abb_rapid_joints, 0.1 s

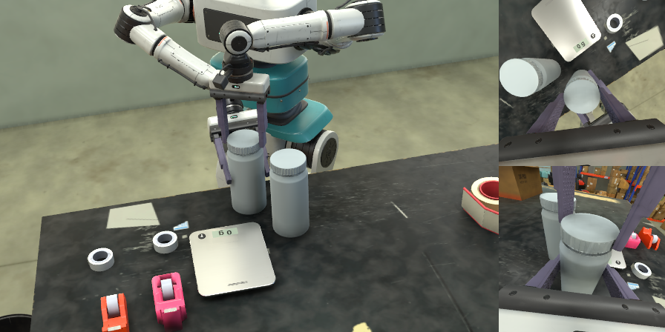R joints 104 -8 -114 96 -154 45 -80, 476 262 102, 59 66 -47, 75 -66 0, 84. L joints -49 136 62 92 -61 91 -121, 470 255 198, 0 0 -100, 30 -95 0, 80. Torso joints 367. Camera 1581 1117 1087, -65 -50 -57, -57 82 -7
T_ROB_R: MoveAbsJ [103.6,-8.5,-113.9,96.2,-153.9,44.7,-79.7], vmax, fine, tool0;
T_ROB_R: g_MoveTo 84.5;
T_ROB_L: MoveAbsJ [-49.1,136.3,62.1,92.2,-61.5,91.5,-120.8], vmax, fine, tool0;
T_ROB_L: g_MoveTo 80.0;
Set_torso [366.6];

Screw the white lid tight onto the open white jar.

T_ROB_R: MoveAbsJ [103.5,-7.8,-114.1,96.3,-154.7,43.0,-80.1], vmax, fine, tool0;
T_ROB_R: g_MoveTo 74.5;
T_ROB_L: MoveAbsJ [-49.5,136.0,62.5,92.5,-61.9,91.6,-126.3], vmax, fine, tool0;
T_ROB_L: g_MoveTo 70.0;
